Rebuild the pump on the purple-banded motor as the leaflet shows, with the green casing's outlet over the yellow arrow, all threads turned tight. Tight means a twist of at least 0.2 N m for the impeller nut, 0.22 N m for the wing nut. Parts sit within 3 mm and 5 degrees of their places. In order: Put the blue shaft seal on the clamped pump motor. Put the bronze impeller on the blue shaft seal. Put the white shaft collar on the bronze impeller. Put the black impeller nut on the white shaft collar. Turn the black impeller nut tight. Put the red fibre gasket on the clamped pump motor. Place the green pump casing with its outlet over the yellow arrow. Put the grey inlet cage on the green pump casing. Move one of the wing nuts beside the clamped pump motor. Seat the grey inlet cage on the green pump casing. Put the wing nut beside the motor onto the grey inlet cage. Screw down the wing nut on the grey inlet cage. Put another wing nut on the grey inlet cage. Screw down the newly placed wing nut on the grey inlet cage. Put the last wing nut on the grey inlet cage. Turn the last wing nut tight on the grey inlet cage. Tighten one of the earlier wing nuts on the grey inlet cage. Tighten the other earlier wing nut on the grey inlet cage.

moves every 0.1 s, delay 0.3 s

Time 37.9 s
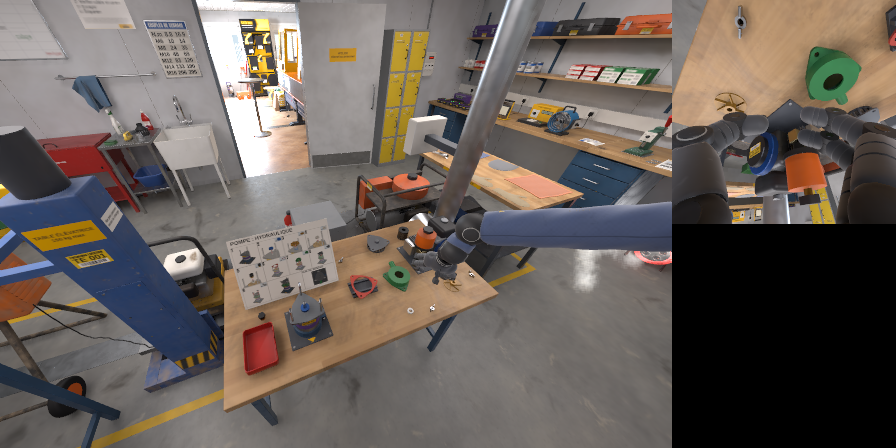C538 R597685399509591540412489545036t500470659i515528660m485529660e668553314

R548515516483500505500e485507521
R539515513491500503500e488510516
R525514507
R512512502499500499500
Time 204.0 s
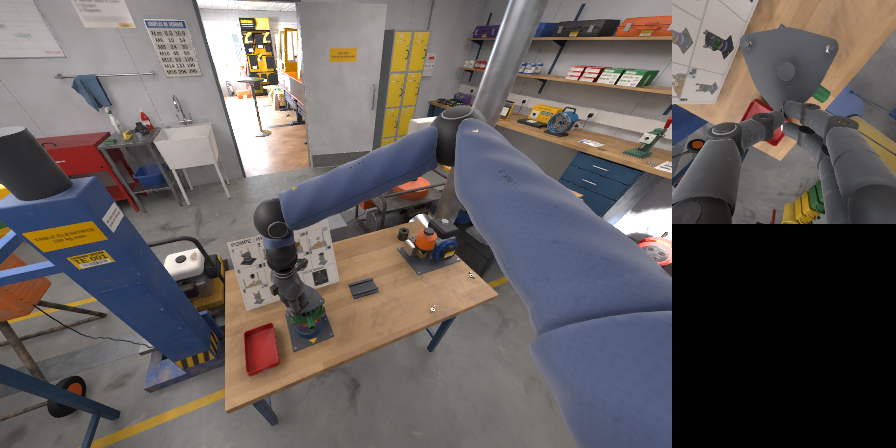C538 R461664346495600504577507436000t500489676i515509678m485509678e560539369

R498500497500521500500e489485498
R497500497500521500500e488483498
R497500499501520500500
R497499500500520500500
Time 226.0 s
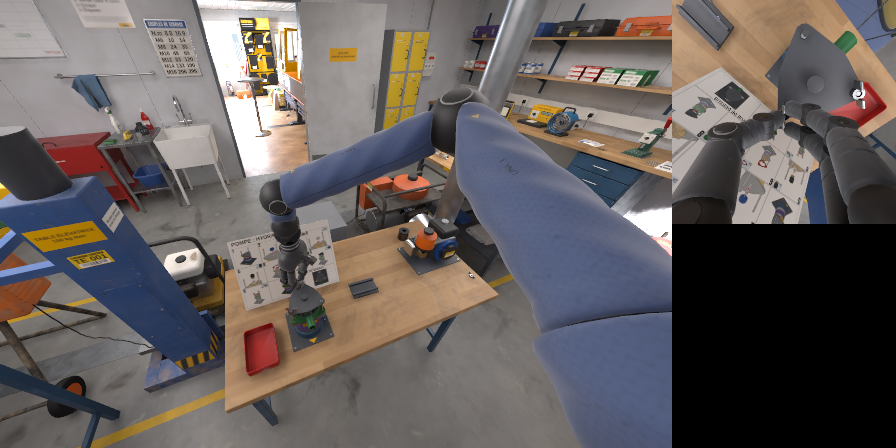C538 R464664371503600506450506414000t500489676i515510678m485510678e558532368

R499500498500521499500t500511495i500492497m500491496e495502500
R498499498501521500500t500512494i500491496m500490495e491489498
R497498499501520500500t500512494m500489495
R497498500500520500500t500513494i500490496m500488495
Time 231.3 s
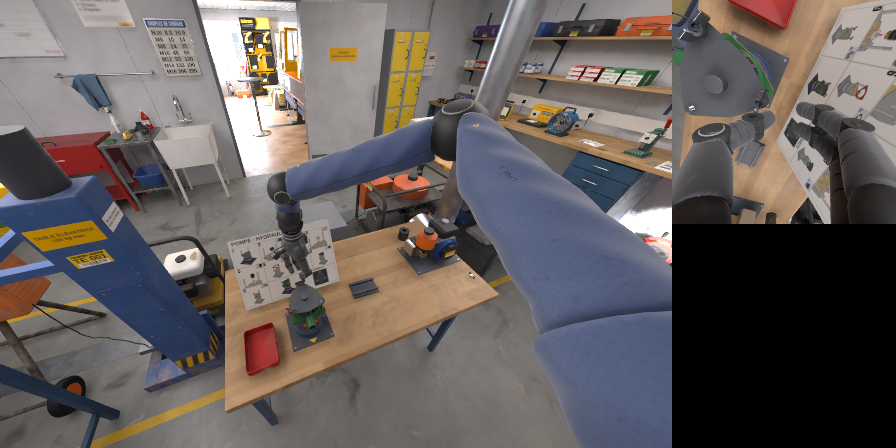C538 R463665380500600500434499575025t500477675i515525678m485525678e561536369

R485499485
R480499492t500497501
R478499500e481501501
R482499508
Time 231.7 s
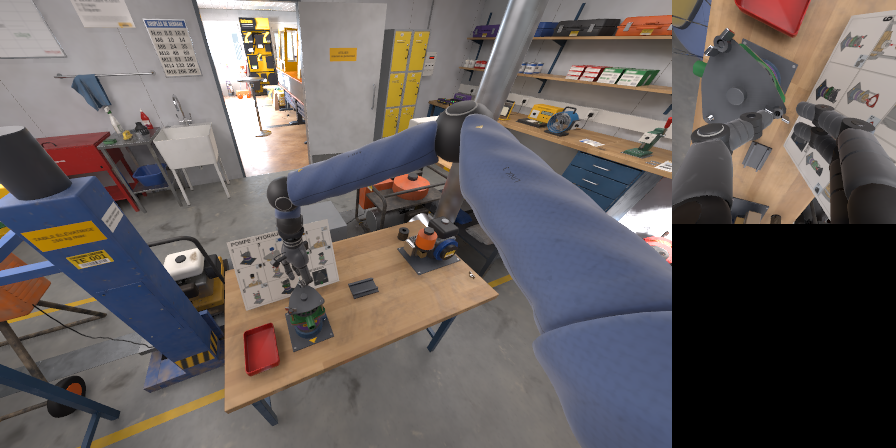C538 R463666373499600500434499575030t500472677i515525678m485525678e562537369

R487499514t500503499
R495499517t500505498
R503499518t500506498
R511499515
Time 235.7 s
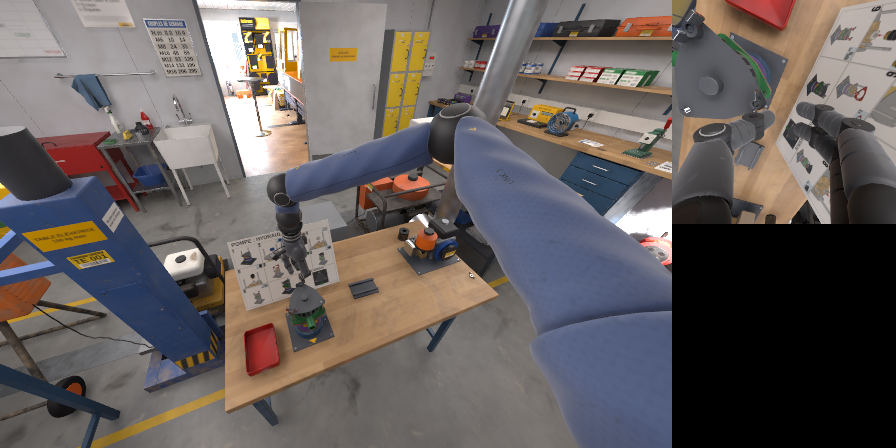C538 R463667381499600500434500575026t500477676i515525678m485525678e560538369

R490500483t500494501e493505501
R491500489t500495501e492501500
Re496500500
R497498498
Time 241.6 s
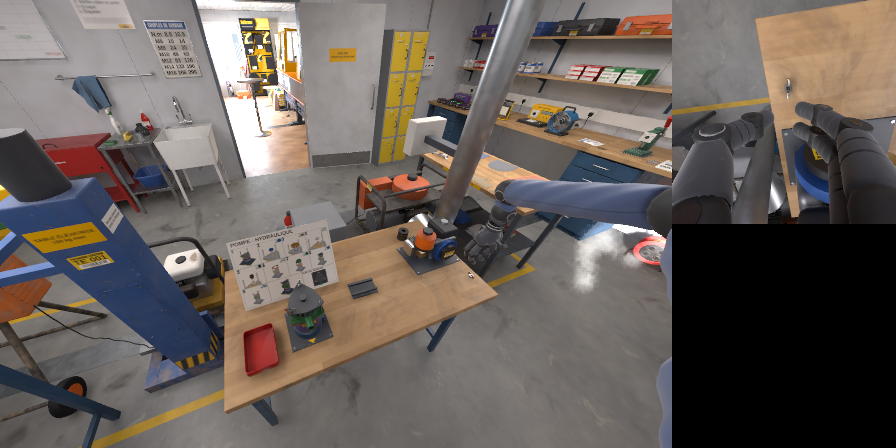C538 R658694425500600500402500482026t500475677i515523678m485523678e656558327

R497516489
R497524485500501500500
R498528485501502500500
R498526488
R498521493e495515505
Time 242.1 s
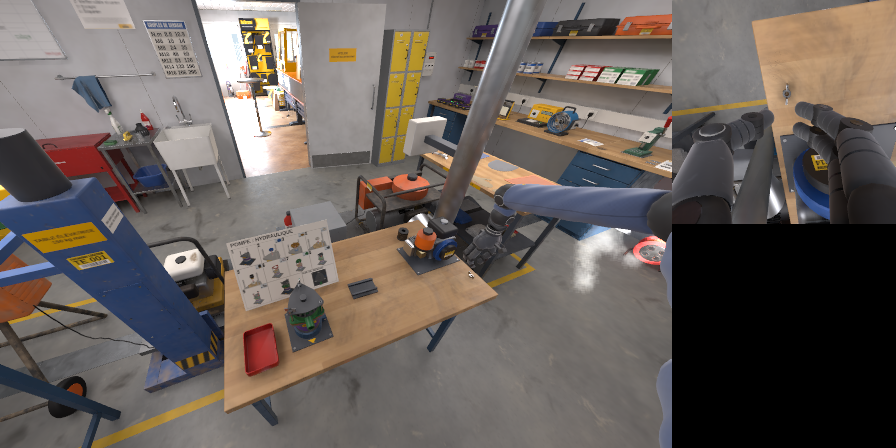C538 R658699422500600499402500482026t500475677i515523678m485523678e657560326

R498516497e492512508
R498512498500500500500
R499509498
R499506499
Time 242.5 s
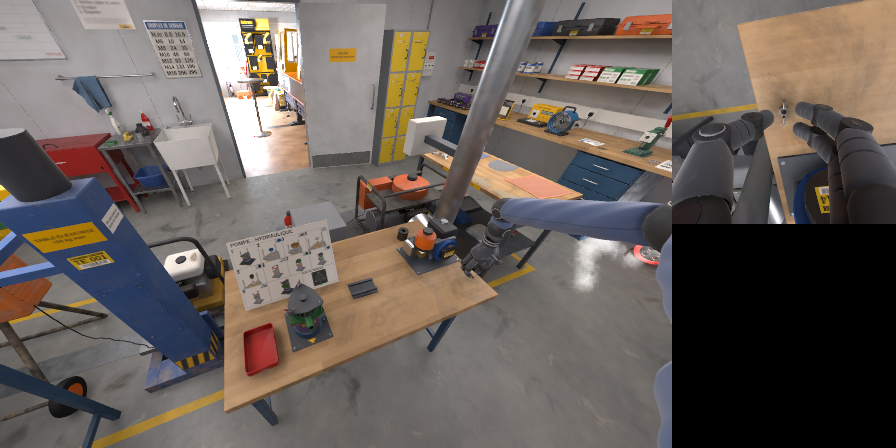C538 R658710418500600500401500483026t500475677i515523678m485523678e658565325

hold
hold
R499496498t500505500i500495500m500495500
R499492498
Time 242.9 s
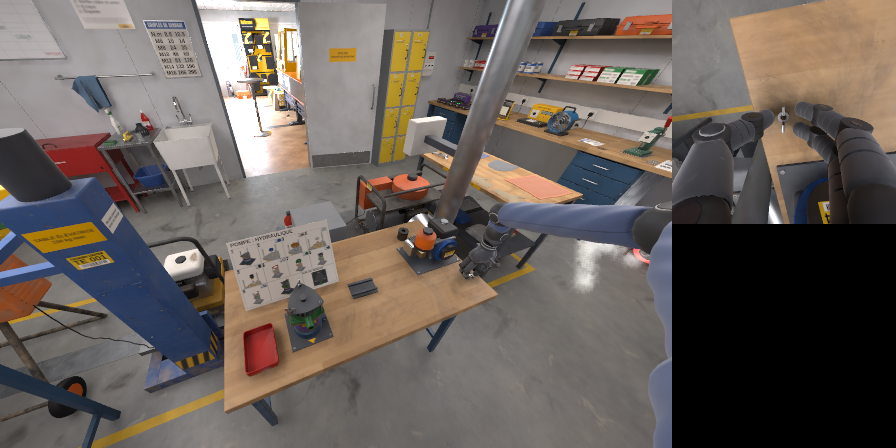C538 R658715418500600500401500483025t500475676i515523678m485523678e657568326

R499492499t500505500i500495500m500495500
Rt500505500i500495500m500495500
Rt500505500i500495500m500495500
Rt500505500i500495500m500495500
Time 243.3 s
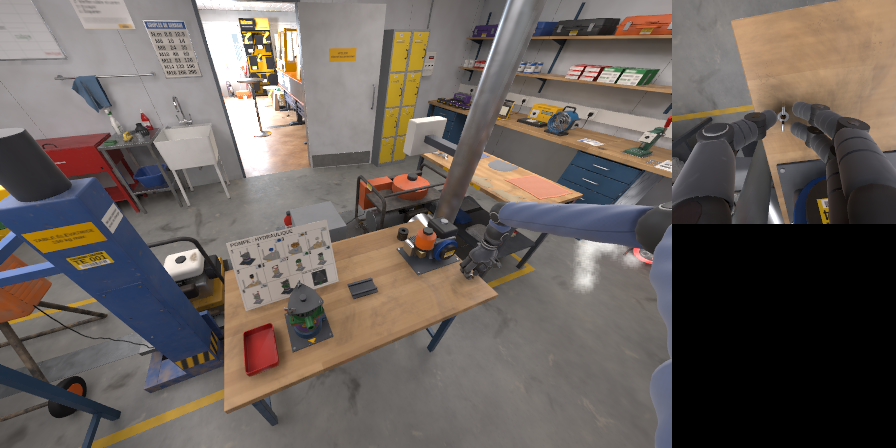C538 R658713418500600500401500483017t500480677i515519678m485519678e657567325

Rt500505500i500495500m500494500
Rt500505500i500495500m500494500
Rt500505500i500495500m500494500
Rt500502500i500498500m500499500
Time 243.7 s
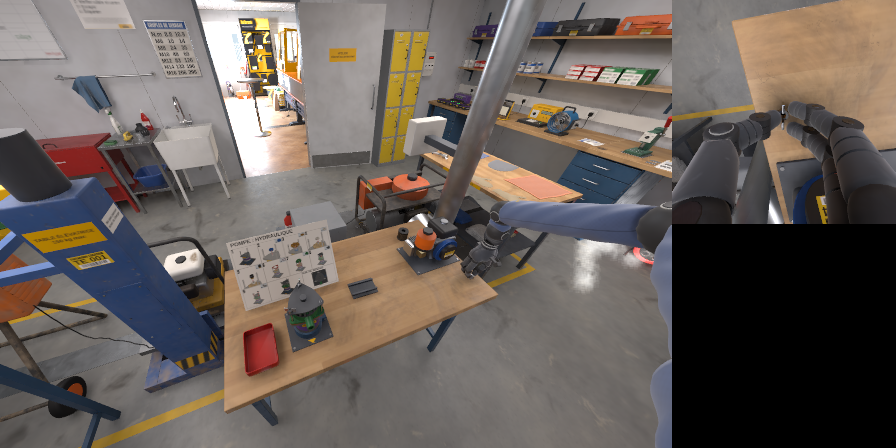C538 R658713418500600500401500483006t500486677i515514678m485514678e657567325

Rt500505497i500496498m500495497
Rt500510494i500492496m500491495
Rt500514493i500490495m500488495
R499497499m500490496
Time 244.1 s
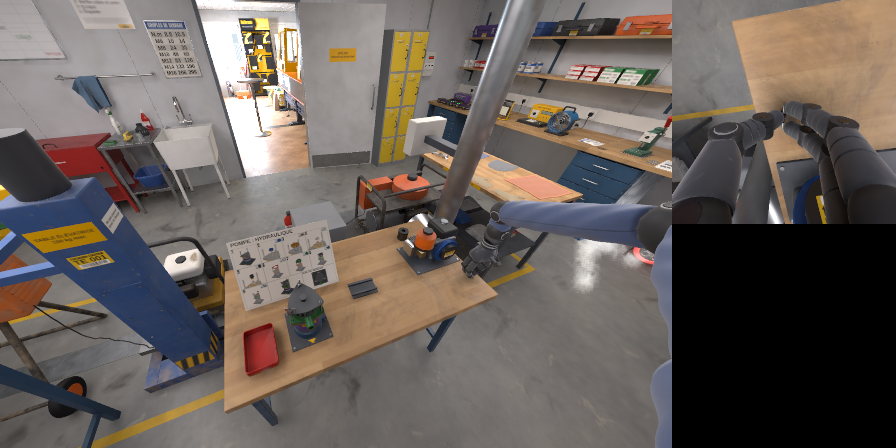C538 R658713418500600500401500483000t500488677i515511679m485511679e657567325

R499495499
R499493499m500489495
R499490499
R499488498
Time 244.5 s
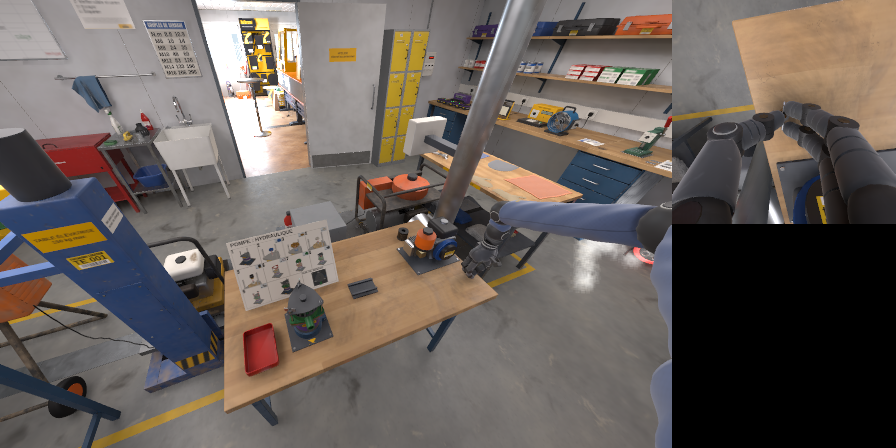C538 R658713418500600500401500483000t500490676i515509677m485509678e657567325

R499487498
R499487499
R499488500
R499490499
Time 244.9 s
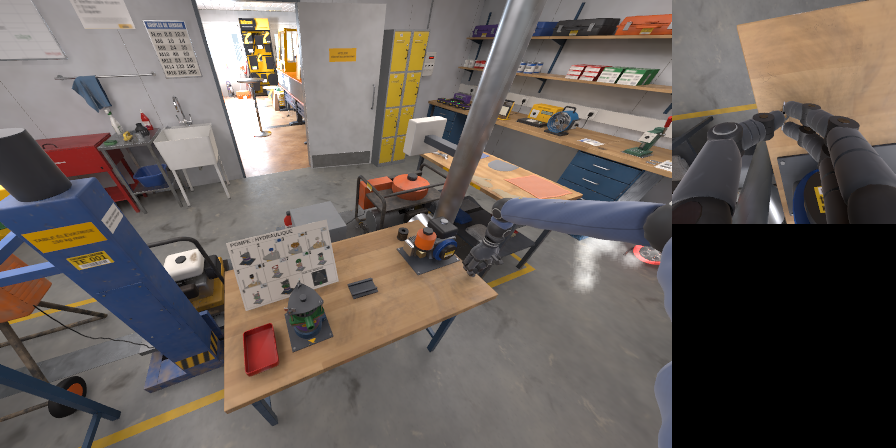C538 R658709418500600500401500483000t500490676i515509677m485509678e658565324

hold
hold
R499498499
hold
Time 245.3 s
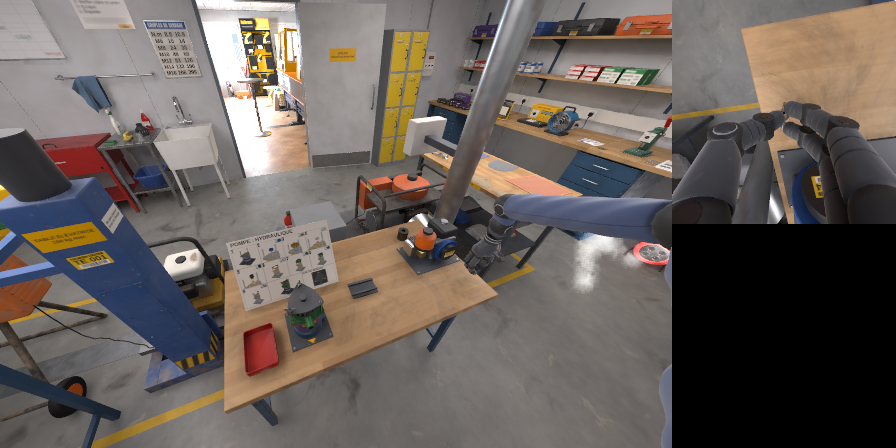C538 R658705418500600500401500483000t500490676i515509677m485509678e659563323

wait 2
R490495495500494500500
R479492491500487500500
R466487486500478500500e501487501
R455484482500470500500e501482502
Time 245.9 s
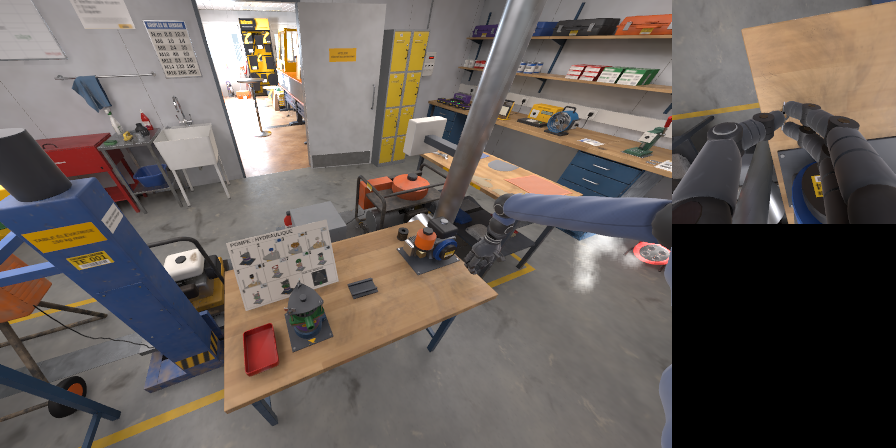C538 R658705418500600500401500483000t500490676i515509677m485509678e659563323

R448482480499465500500
R445481479499463501500e502495499
R444482478499462501500
R446483478499462501500
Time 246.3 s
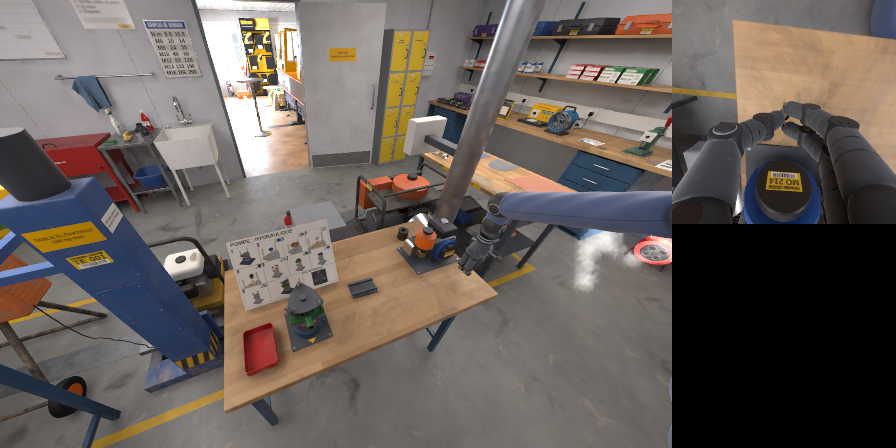C538 R644701413500600500411500454000t500490676i515509677m485509678e661556321

R445482479499463501500
R444482479499463502500e491484510
R444482479499463502500e491490510
R445481479499463501500e492500509
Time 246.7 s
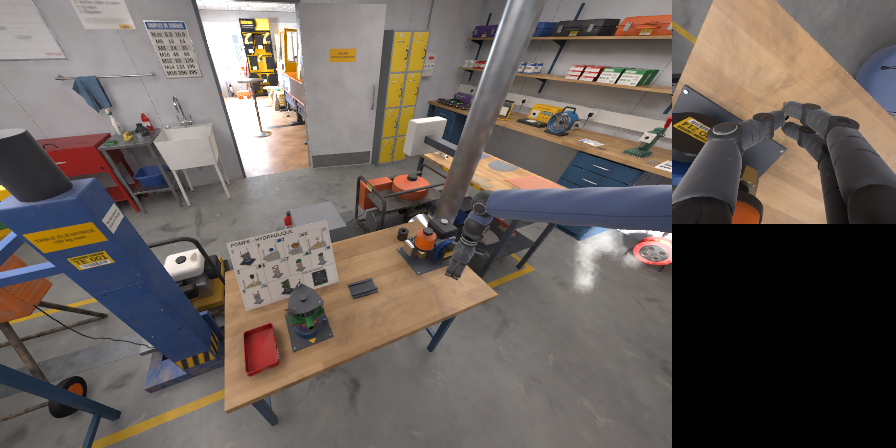C538 R621694404500600500451500413000t500490676i515509677m485509678e662551321

R445482478499463501500e490499511
R445482479499463502500e484491516
R444481479499462502500e480487519
R445482478499462501500e480487519
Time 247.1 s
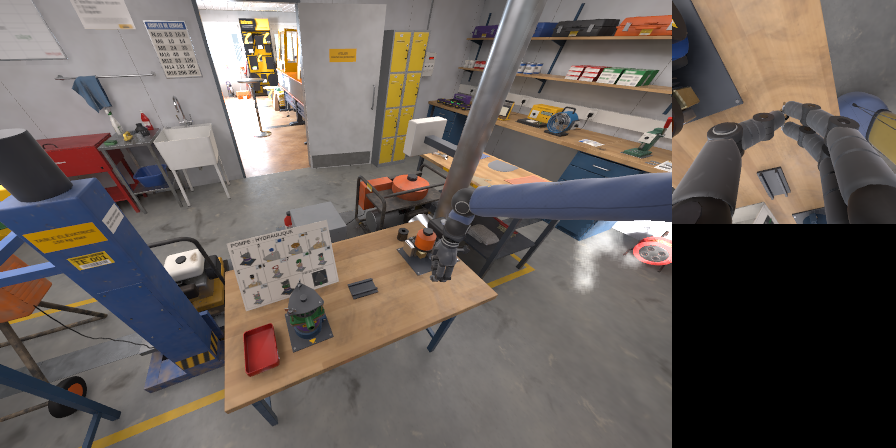C538 R597686395500600499505499400000t500490676i515509677m485509678e659547325

R445482479500463502500e478487519
R445482479499464502500e475488521
R445482478499463502500e471486522
R445482479500463502500
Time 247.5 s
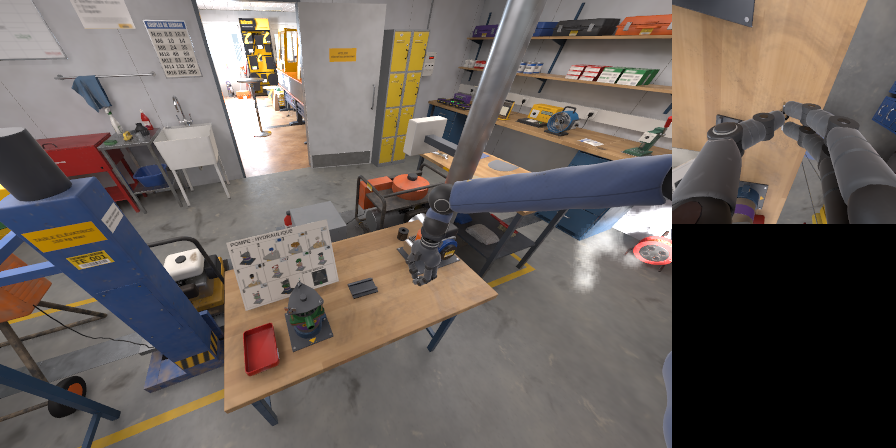C538 R574679385499600498559499419000t500490676i515509677m485509678e651541332

R445483479500463502500
R445482479500463502500
R445482478500463502500e463485521
R445482478500463502500e459484521
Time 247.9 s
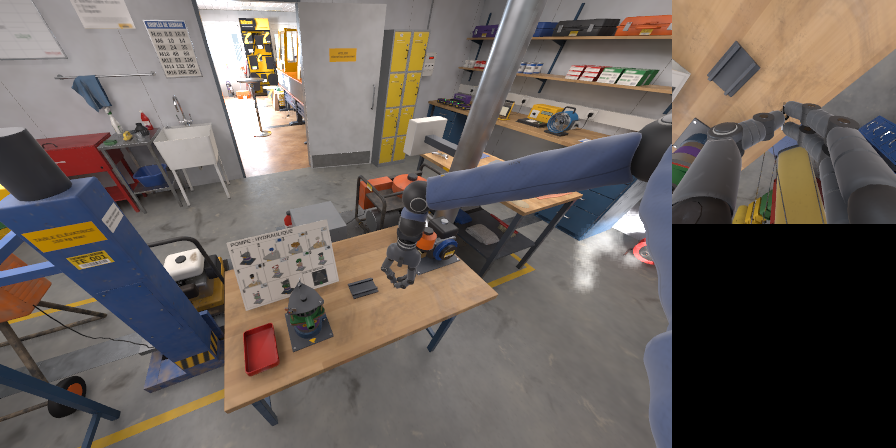C538 R550671376499600497593500463000t500490676i515509677m485509678e638534342

R444483478499462502500e459486520
R445484479499463502500e458487518
R446487479500463502500e455489517
R446488479500463503500e454489515
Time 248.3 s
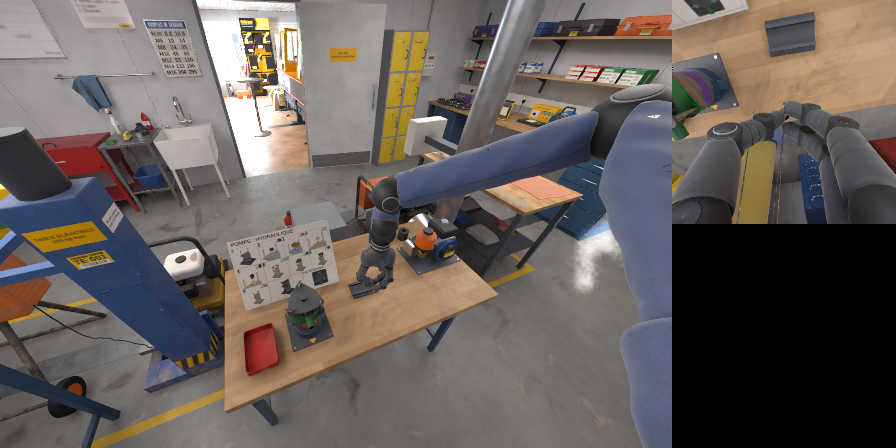C538 R527664367498600497598502519000t500490676i515509677m485509678e620527351

R451492481500467502500e458495514
R458497484500472502500e463499511
R471504488500481502500e475503508
R485507493500490501500
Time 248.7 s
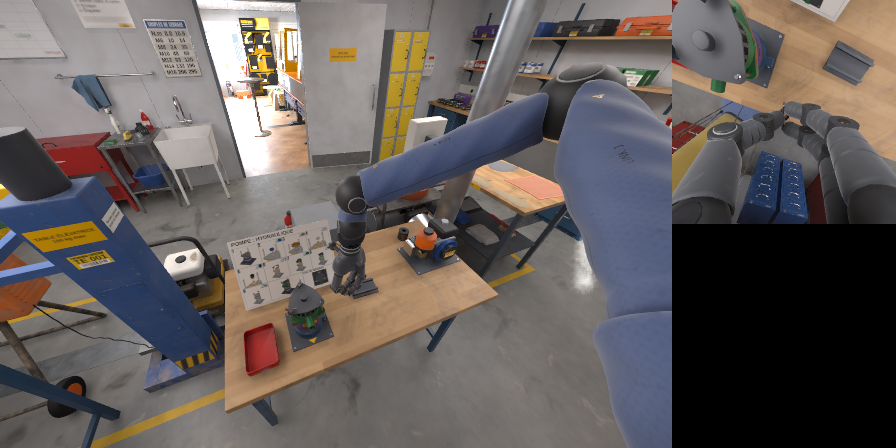C538 R503659358498600496572505569000t500490676i515509677m485509678e599520359

R494505497500496501500
hold
hold
hold
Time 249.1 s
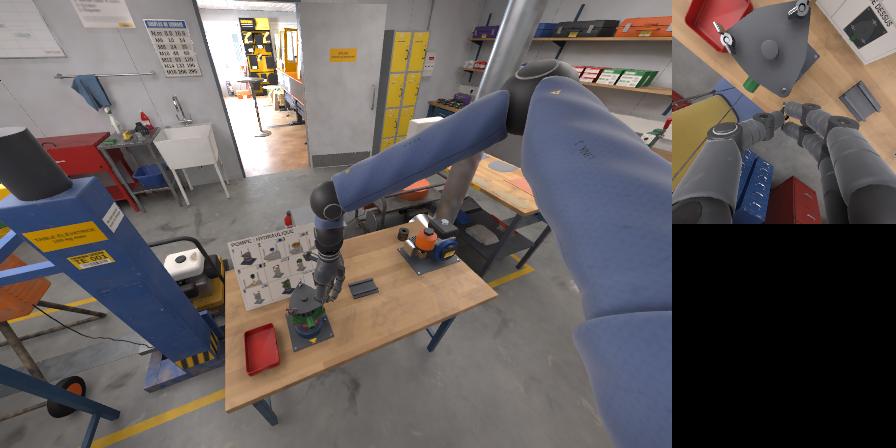C538 R491660353498600495548505587000t500490676i515509677m485509678e586521363

hold
hold
hold
hold
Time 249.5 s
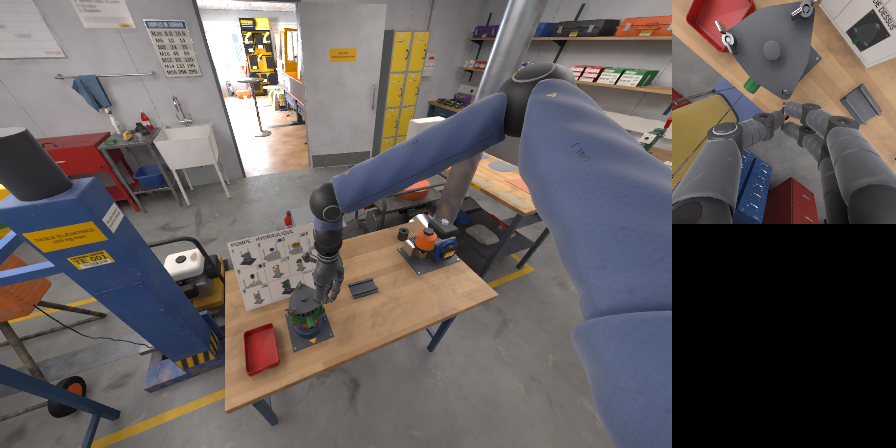C538 R490661353497600495547506588000t500490676i515509677m485509678e586521363

hold
hold
R499500499
hold
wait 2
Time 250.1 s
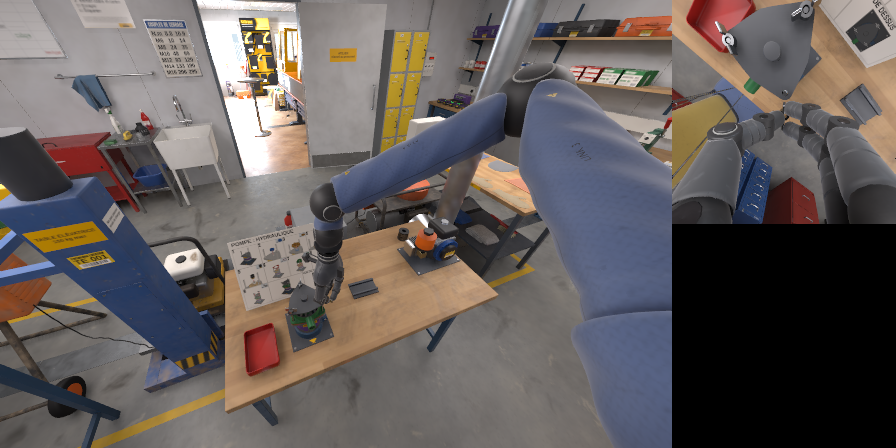C538 R490661353497600495548506588000t500490676i515509677m485509678e586521363

R494500502
R488501504
R485503505
R486504506
R491505503
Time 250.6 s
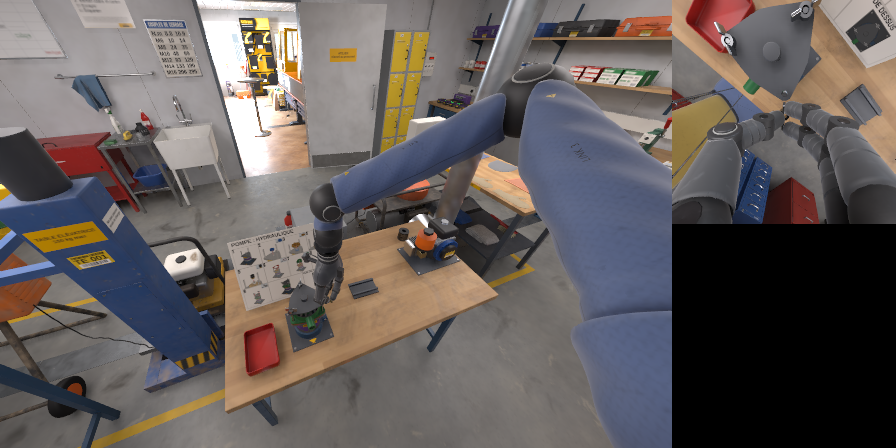C538 R490661353497600495548506588000t500490676i515509677m485509678e585522363

R497505500500501500500
R500503499500508500500
R500501499501516500500
R500500499501520500500
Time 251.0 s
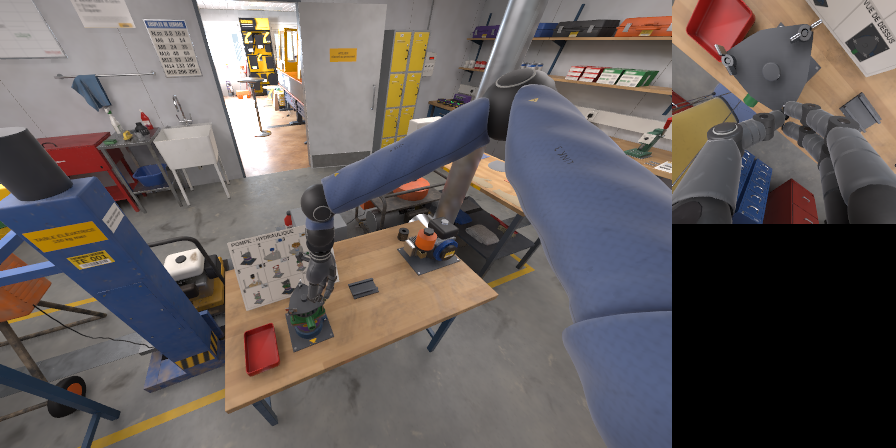C538 R485663355497600495548506588000t500490676i515509677m485509678e581524365

R499499498500521500500
R499499497500521500500
R498499497500520500500e506506500
R497499498500520500500
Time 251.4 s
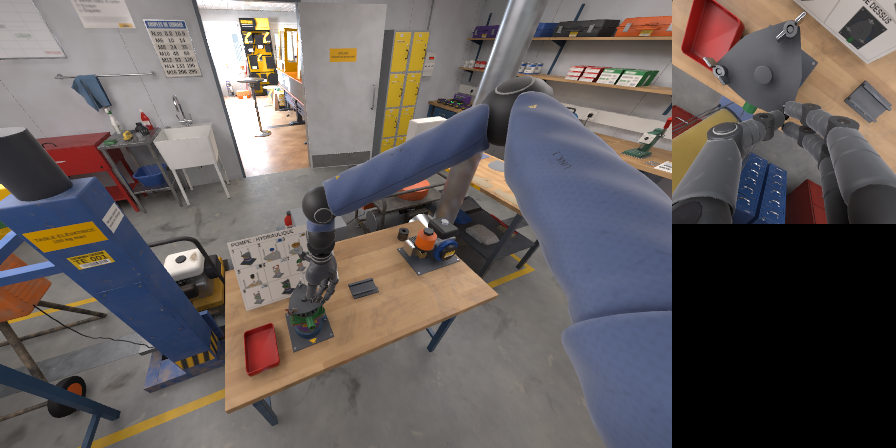C538 R485665356496600496564506577000t500490676i515509677m485509678e582527365

R497499499500520500500
R498500500500520500500
R499499501501520500500
R500499501501520500500e505503499
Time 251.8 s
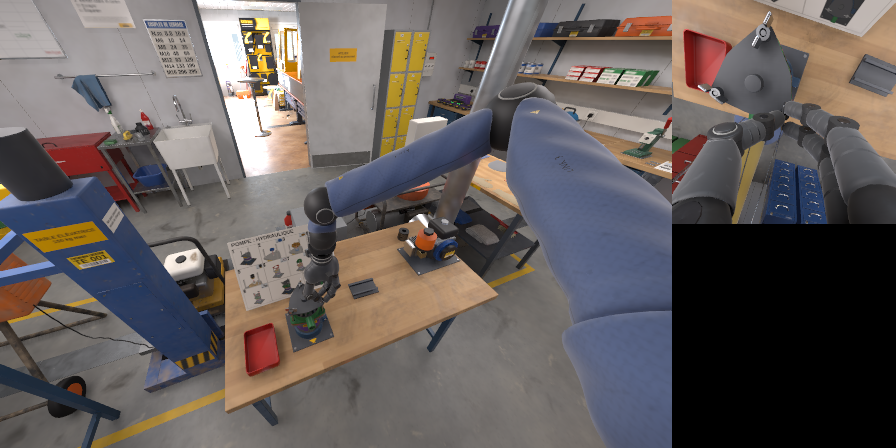C538 R485665355495600497585506553000t500490676i515509677m485509678e584529365

R501499500500521500500
R501499498500521500500
R501498497501520500500
R500499496501520500500
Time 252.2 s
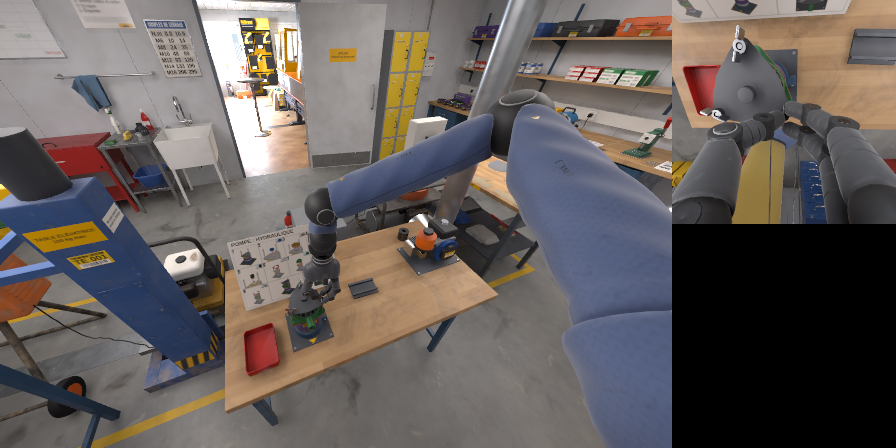C538 R485665356494600499597506525000t500490676i515510677m485509678e585531365

R498499496500520500500
R497499497500520499500
R496499498500521499500
R497499498500526500500e499505501
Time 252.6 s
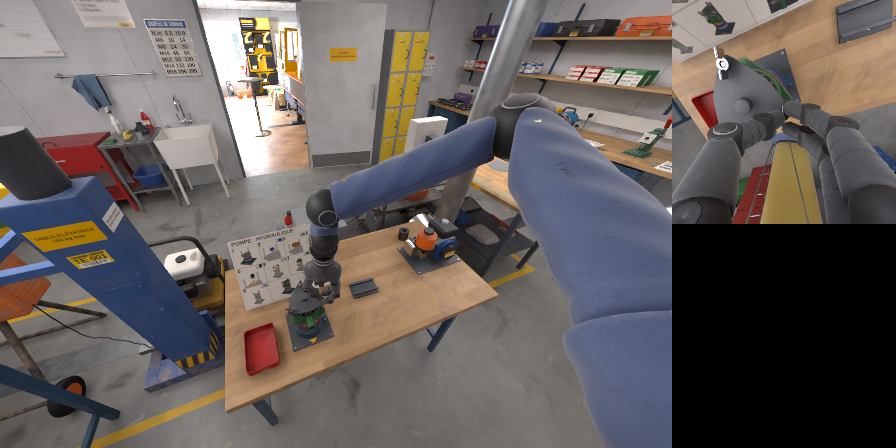C538 R485665355493600501600507494000t500490676i515509677m485509678e587534365

R499500498500532500500
R499501498500534500500
R499501498500532500500
R499501498500520500500
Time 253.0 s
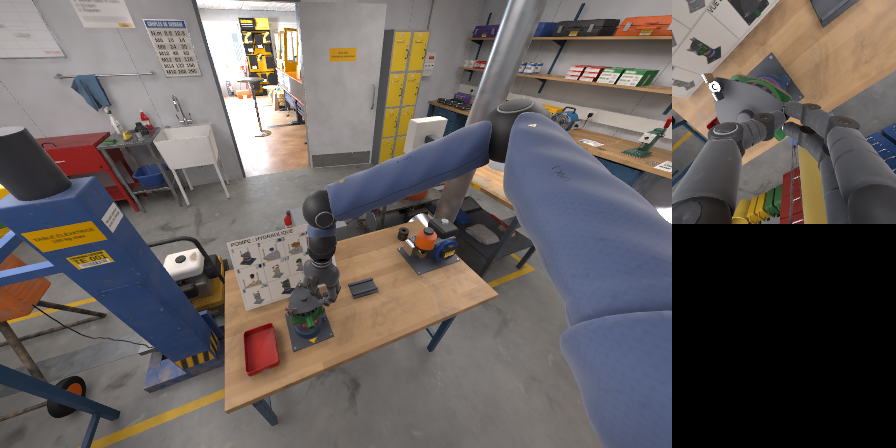C538 R485665355494600503592507461000t500490676i515509677m485510678e586536366

hold
hold
hold
Rt500506498i500496499m500494498
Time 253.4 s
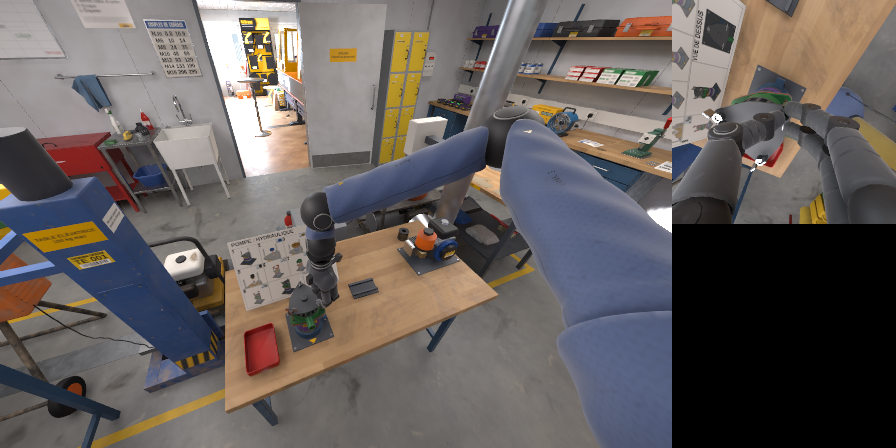C538 R485665355496600505567507426000t500490676i515509677m485510678e586539366

Rt500501500i500499500m500499500
Rt500498500i500501500m500501500
Rt500497500i500503500m500503500
Rt500496500i500504500m500504500
Rt500492500i500508500m500509500
Rt500484500i500513500m500513500
R499499499t500483500
